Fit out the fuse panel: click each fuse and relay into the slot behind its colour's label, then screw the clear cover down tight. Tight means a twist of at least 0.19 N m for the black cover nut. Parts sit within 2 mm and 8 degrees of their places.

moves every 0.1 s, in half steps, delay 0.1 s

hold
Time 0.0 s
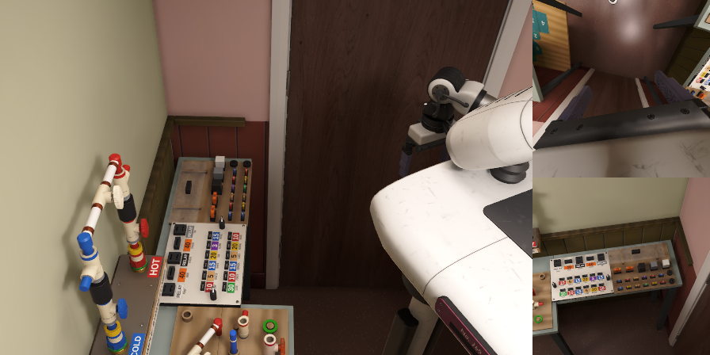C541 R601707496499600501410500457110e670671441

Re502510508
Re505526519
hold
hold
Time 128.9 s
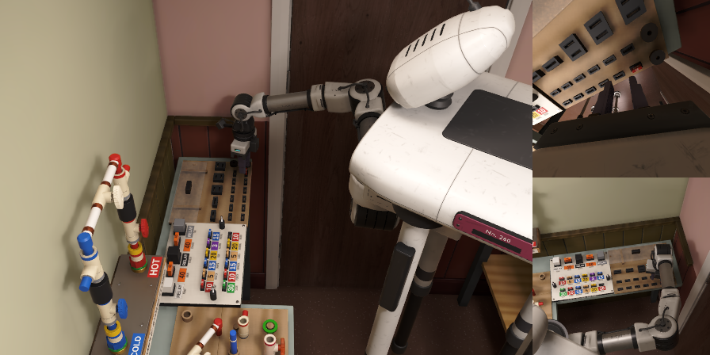C541 R488777577500600499526501597028e573695553

R503522531502458501500
R501514510502474501500
hold
hold
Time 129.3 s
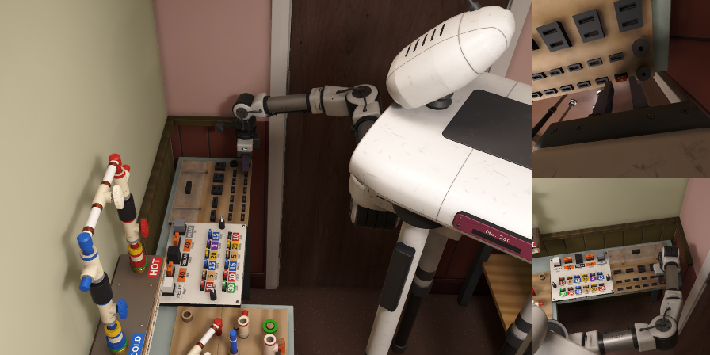C541 R489781583500600499502501600028e572699553

hold
R500514500
R500528500500500500497
R500530500
R500522500
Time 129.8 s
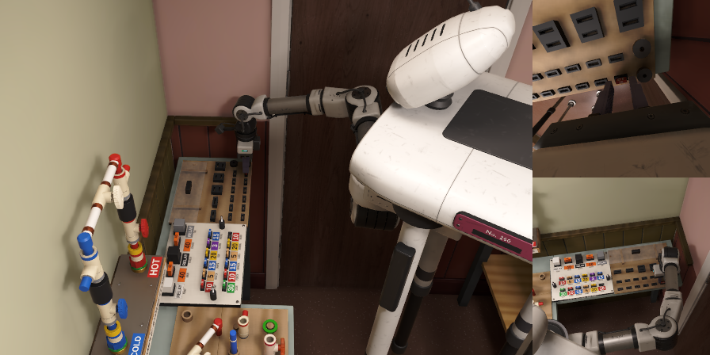C541 R489783583499600500502500600028e572701554

R501512498
hold
R500500500
R499500502500500500475
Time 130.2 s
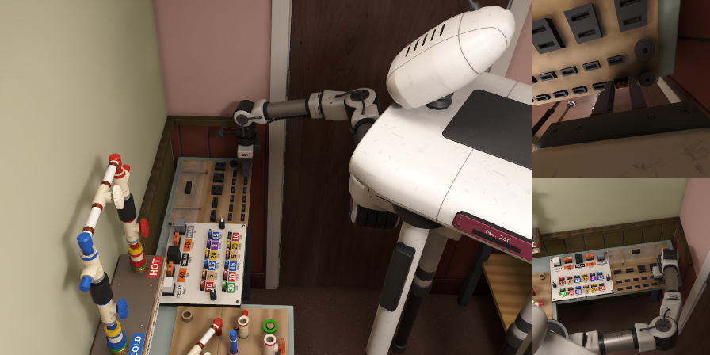C541 R489787583500600500502500600025e571702554

hold
hold
hold
R500498500
R500488500
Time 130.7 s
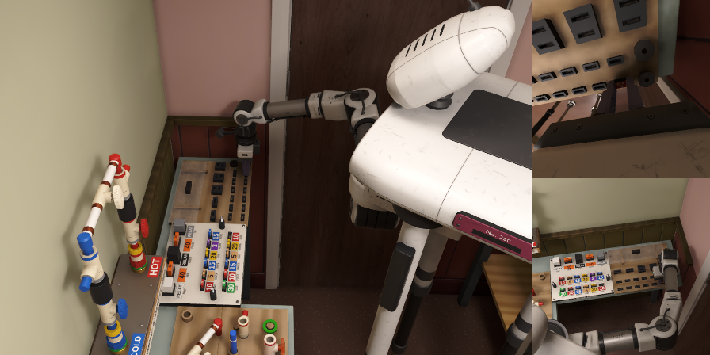C541 R489787583500600499502501600019e571702554

R500476496
R498472478
R493472455
R490478428
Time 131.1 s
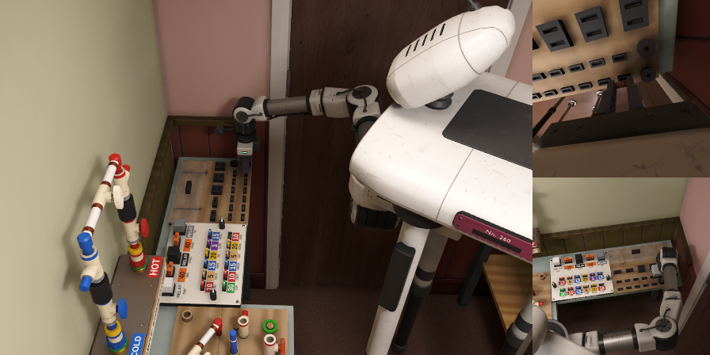C541 R489782580499600500502500600019e572700553

R488482408
R486488395
R485488393
R484492390e491492500
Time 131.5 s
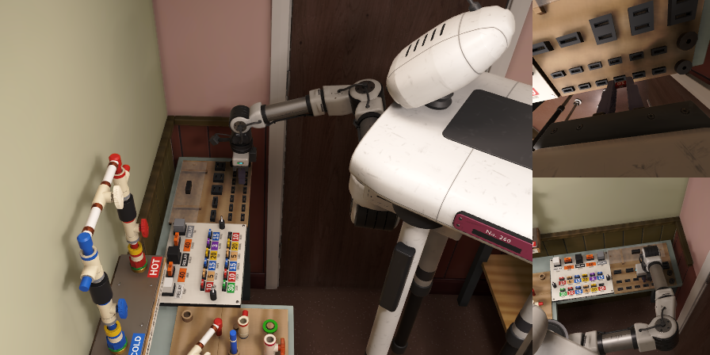C541 R486778561499600500502500600019e573695553

R483494392
R485496393
R485496393
R485500393
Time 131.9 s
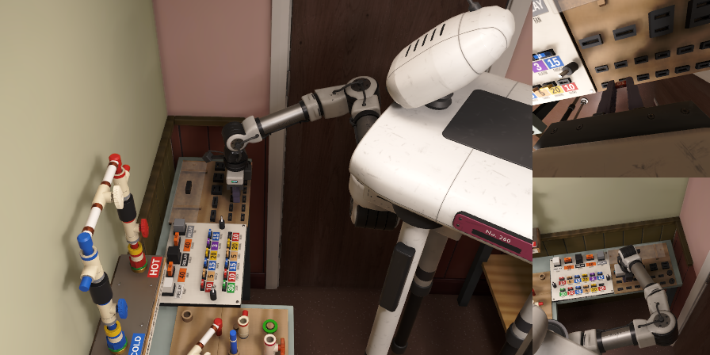C541 R483777539499600500502500600019e570693553

R484502394
R486506403
R488510415
R492514440
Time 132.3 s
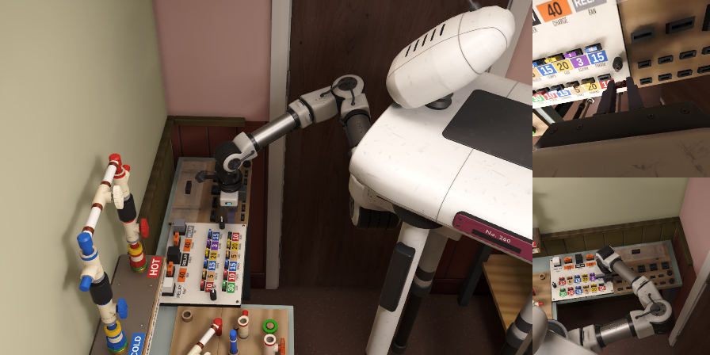C541 R480778518499600500502500600019e561692552

R496514466
R499510486
hold
hold
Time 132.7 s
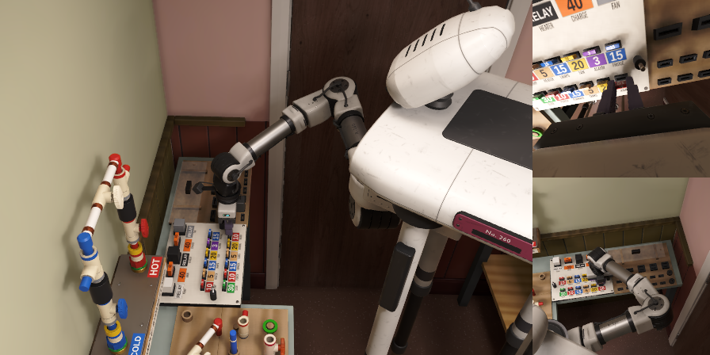C541 R479780511499600500502500600019e555693552

hold
R499508502
R501516503
R500522500
R500526500
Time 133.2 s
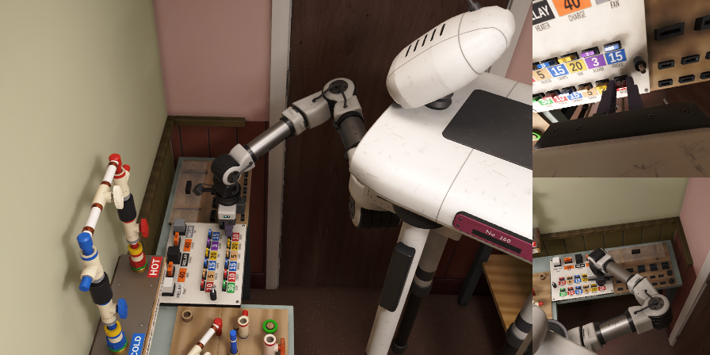C541 R479782511499600500502500600019e555694552

R500532500
R500540500
R500538500
R500534500
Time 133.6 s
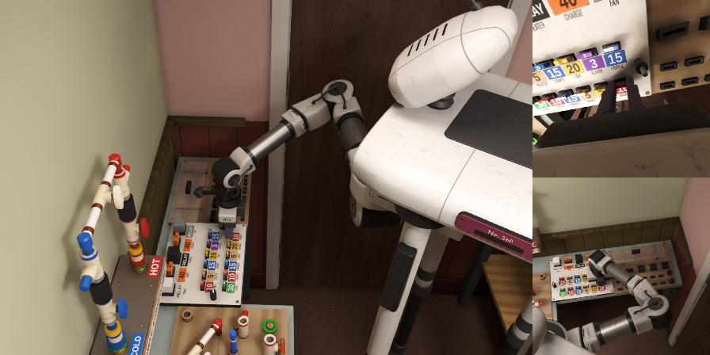C541 R479784511499600500502500600019e554696552

R500520500
R500506500498500499510
R500500500498500499505
hold
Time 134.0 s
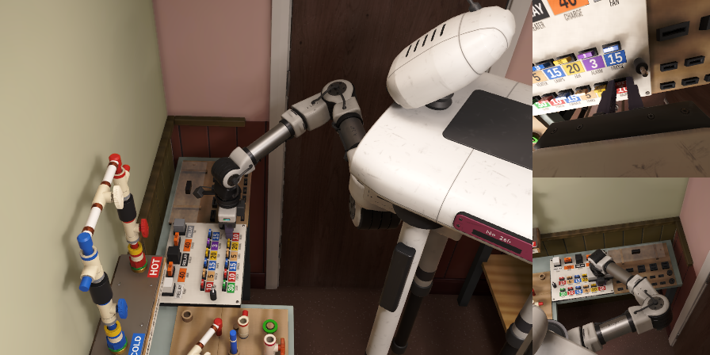C541 R479784511500600499502501600019e555696552

hold
hold
hold
hold
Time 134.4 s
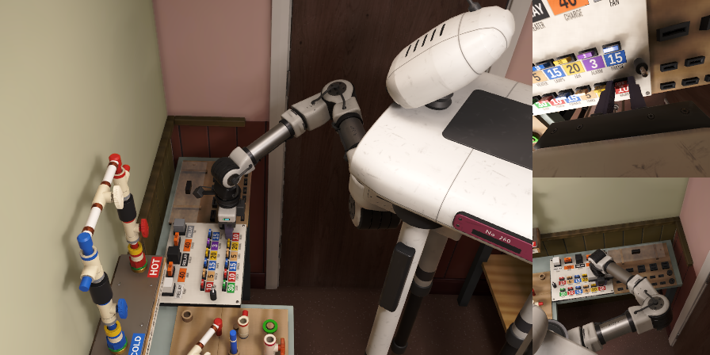C541 R479784511500600499502501600024e555696552

hold
R500488500
R500474500500502500500
R497452505500510500500
R491436511500520500506
R480430528500536500500
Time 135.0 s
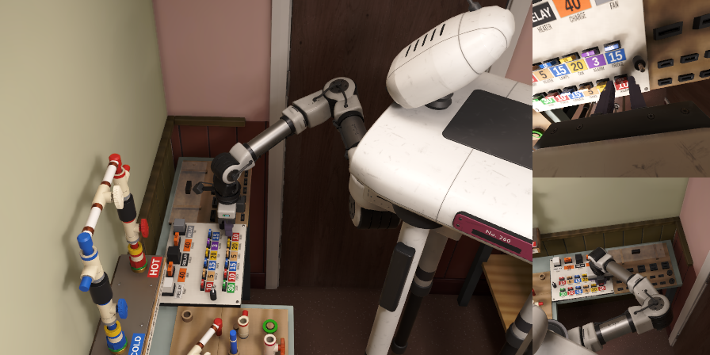C541 R479779512500600499505501600024e556693552

R469436542501548498500
R457452560501556498500
R444468574500558500500
R439486583500562500500
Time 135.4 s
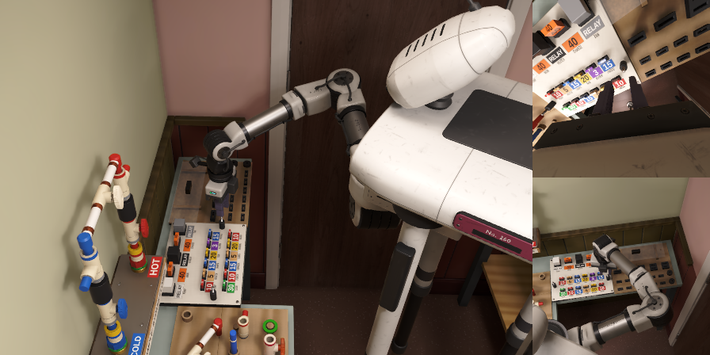C541 R473766520500600499535501594030e556686551

R437498586500564500500
R437510586502566501500
R437520586502566501500
R439528583502566501500
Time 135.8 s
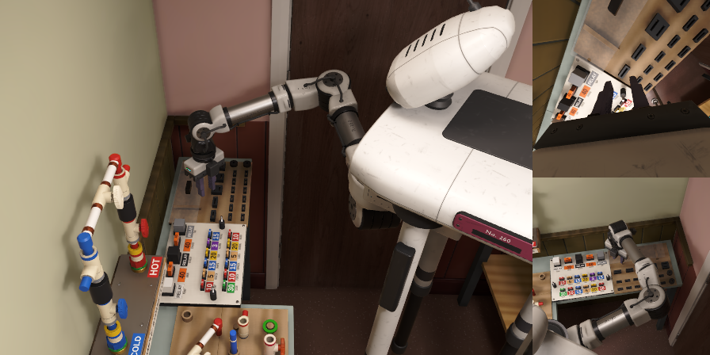C541 R460765537500600499573501569030e548687550

R440534581502564501500
R447538573502560501500
R456540562502558501500
R470534541502552501500
